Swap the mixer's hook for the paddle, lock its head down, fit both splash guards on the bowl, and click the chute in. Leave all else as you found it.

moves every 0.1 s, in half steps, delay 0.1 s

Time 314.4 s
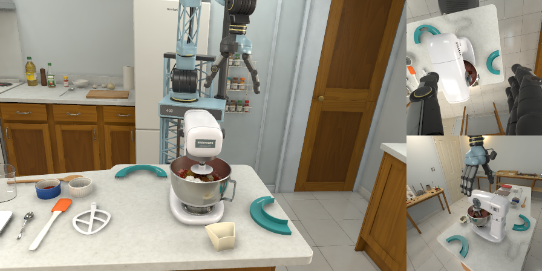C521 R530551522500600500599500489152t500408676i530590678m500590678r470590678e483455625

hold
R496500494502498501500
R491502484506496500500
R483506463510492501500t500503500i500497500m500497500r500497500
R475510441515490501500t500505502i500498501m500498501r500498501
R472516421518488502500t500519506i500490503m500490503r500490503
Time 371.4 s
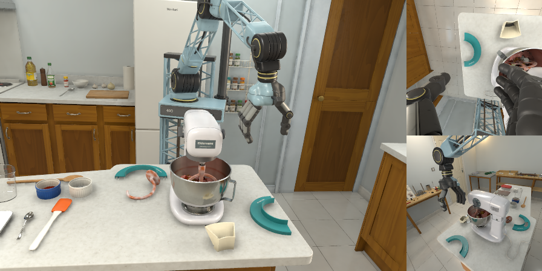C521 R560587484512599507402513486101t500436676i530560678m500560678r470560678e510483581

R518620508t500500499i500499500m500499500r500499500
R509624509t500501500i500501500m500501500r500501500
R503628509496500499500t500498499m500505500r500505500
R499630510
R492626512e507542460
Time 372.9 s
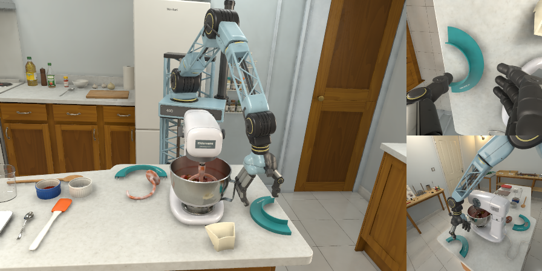C521 R562645489512599502402512486096t500439676i530558678m500559678r470559679e517500567

hold
hold
hold
R500506500t500505500i500497500m500497500r500497500
R499514502t500508500i500494500m500493500r500494500
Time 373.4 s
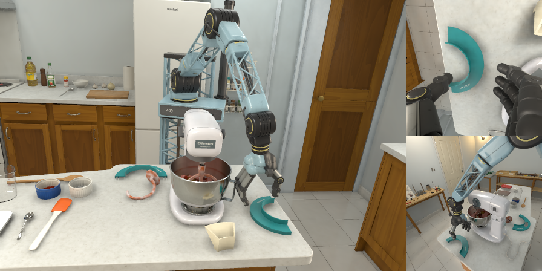C521 R562645489512599502402512486096t500440676i530558678m500559678r470559679e517500566

R499524504500502500500t500511500i500490500m500490500r500491500
R499528504t500510500i500489500m500489500r500489500
R499532504500502500500t500509500i500488500m500489500r500489500
R501534503500502500500t500509500i500490500m500489500r500489500
R501532503t500504500i500495500m500495500r500495500
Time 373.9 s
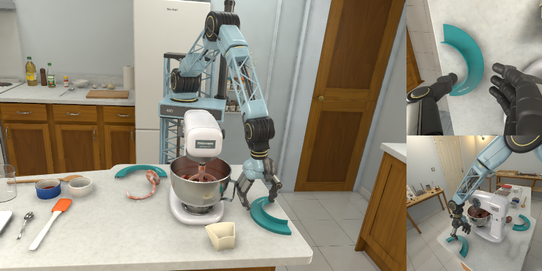C521 R562652490512599502402512488069t500452676i530544678m500545678r470545679e518504564

R499526502t500505500i500497500m500496500r500495500
R497522501i500498499r500498499
R497520501t500512498i500493499m500493499r500493499
R500520500t500502500i500499500m500499500r500499500
R500518500
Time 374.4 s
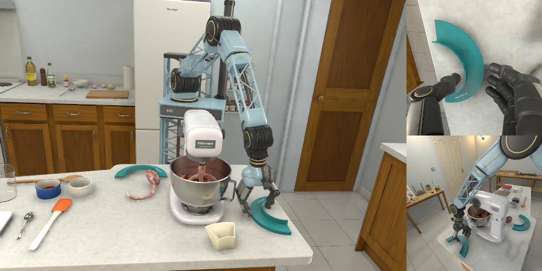C521 R562659490512599502401512488052t500461675i530537678m500537678r470538678e519508562

R500514500
R500510500
hold
R499502502500502500500
hold
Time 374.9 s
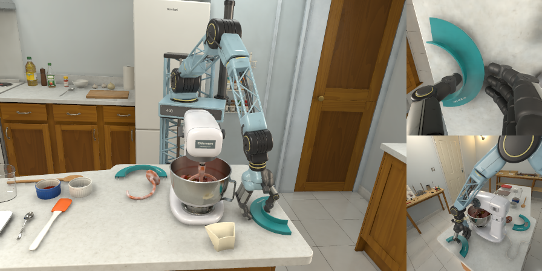C521 R562662490512599502401512488056t500459676i530539678m500539678r470539678e520509561

hold
hold
hold
R500500500
Rt500503500i500496500m500496500r500496500
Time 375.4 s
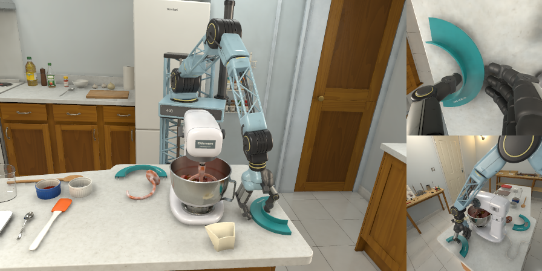C521 R562662490512599502401512489056t500459676i530539678m500539678r470539678e520509561

Rt500505500i500495500m500495500r500495500
Ri500495500m500495500r500495500
Rt500505500i500495500m500495500r500495500
Rt500505500i500495500m500495500r500495500
Rt500505500i500495500m500495500r500495500
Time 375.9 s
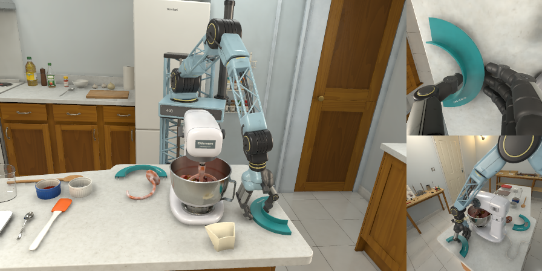C521 R562662490512599502401512489045t500464676i530532678m500533678r470533678e520509561

R500500500t500499500i500495500m500500499r500495500
R500502500t500499500i500495500r500495500
R500504500i500499500r500499500
Rt500505499m500497500
Rt500509498i500499499m500496500r500499499
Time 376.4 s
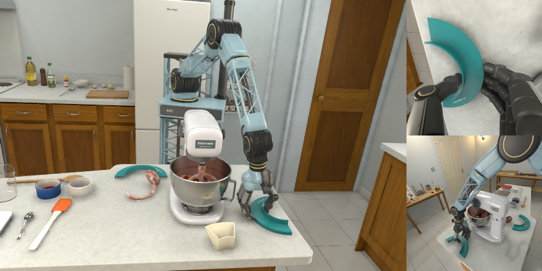C521 R562662490512599502401512489045t500464676i530528678m500532678r470528678e520510561

R500502500t500511498i500497499m500495500r500497499
Rm500495499r500496499
hold
Rt500508498
hold
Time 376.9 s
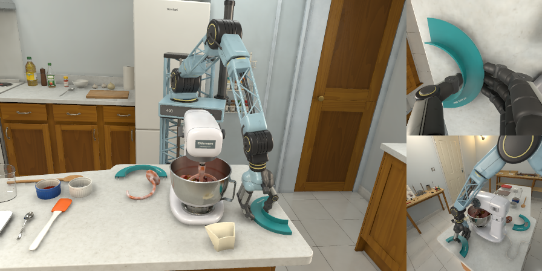C521 R562663490512599502401512489042t500466676i530528678m500532678r470528678e520510561

hold
hold
hold
R500500500
R500498500
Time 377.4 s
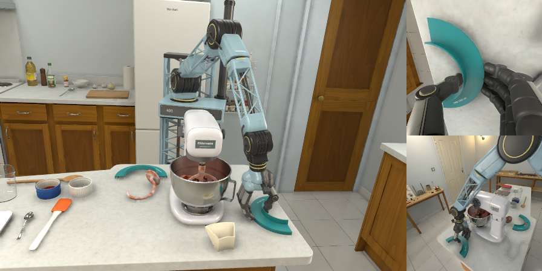C521 R562663490512599502401512489042t500466676i530528678m500532678r470528678e520510561

R498494499
R498484499
R500472500
R499460502
R500448500
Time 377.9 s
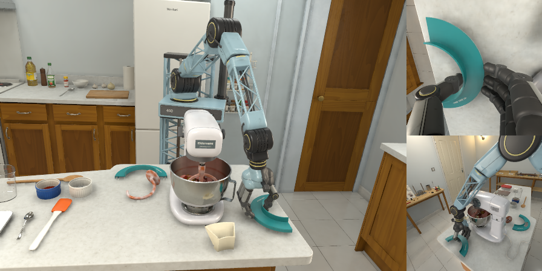C521 R562659490512599502401512489042t500466676i530528678m500532678r470528678e519506563

R501430498
R499412496t500505499i500496499m500497500r500497499
R499396496t500498502i500500501m500501501r500500501
R499426497t500500502i500497501m500498501r500497501
R499470497t500501502i500497501m500497501r500497501
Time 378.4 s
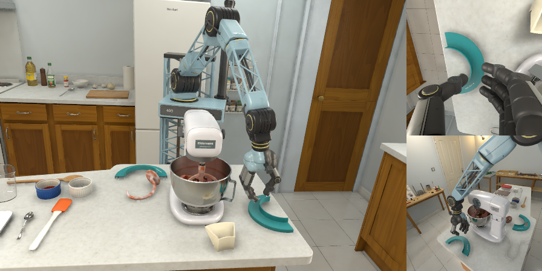C521 R562637489512599501401513489031t500473675i530525678m500527678r470524678e517495571

Rt500504500i500495500m500496500r500495500
Rt500505500i500495500m500495500r500495500
Rt500505500i500495500m500495500r500495500
Rt500505500i500495500m500495500r500495500
Rt500505500i500495500m500495500r500495500
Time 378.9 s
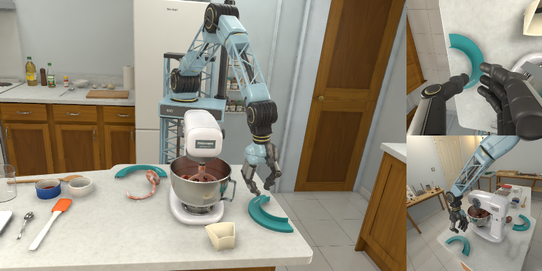C521 R562636489512599502401512489020t500478676i530518678m500521678r470518678e517495571

R500500500t500505500i500495500m500495500r500495500
Rt500505500i500495500m500495500r500495500
Rt500505500i500495500m500495500r500494500
Rt500505500i500495500m500495500r500494500
Rt500505500i500495500m500495500
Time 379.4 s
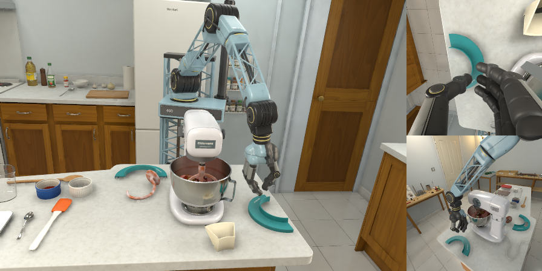C521 R562636489512599502401512489006t500485676i530511678m500514678r470510678e517495571

Rt500505500m500495500
Rt500502500i500499500m500498500
Rt500503499i500498499m500498499r500498499
Rt500506497i500496498m500496498r500496498
Rt500508497i500495498m500495498r500496498
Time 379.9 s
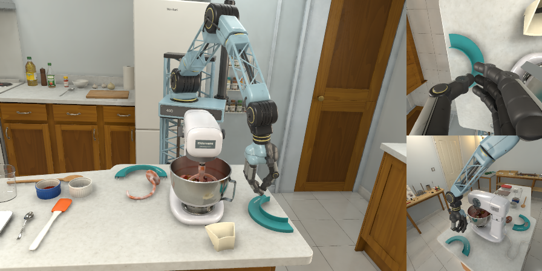C521 R562636489512599502401512489000t500489676i530507678m500510678r470506678e517495571

Rt500503499i500498500m500497500r500499500
Rt500501500i500501501m500498500
Rr500501501
Ri500501500
Rt500502499m500497499
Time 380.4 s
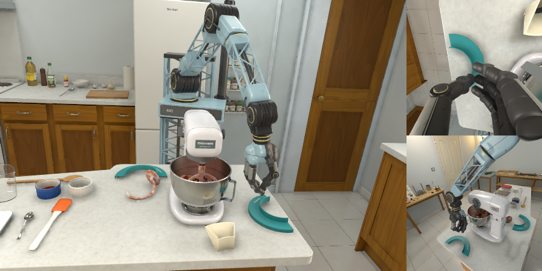C521 R562636489512599502401512489000t500490676i530505678m500510679r470505678e517495571

hold
hold
hold
hold
hold
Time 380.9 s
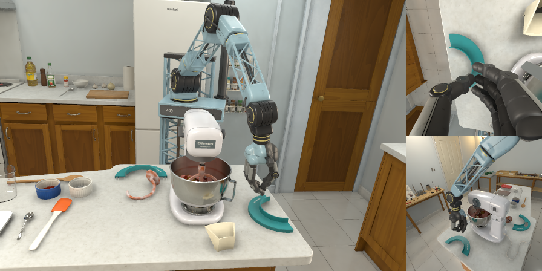C521 R562636489512599502401512489000t500490676i530505677m500510679r470505678e517495571

hold
hold
hold
hold
R499508502500496500500t500498500i500505501m500501499r500504500
